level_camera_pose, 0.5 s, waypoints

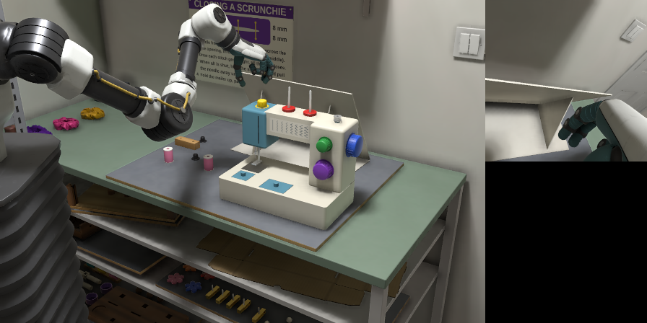R 19 456 1522, 7 99 14, 96 -10 26, 48, tips 15 16 124, 24 80 126, 6 80 125, -10 40 66, -21 39 59. Base. Camera 1570, -1 42 91, 100 2 0
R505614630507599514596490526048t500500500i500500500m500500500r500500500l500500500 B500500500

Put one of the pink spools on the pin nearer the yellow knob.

R482636640499600505590499543037t500504501i500494500m500495500r500500501l500500501
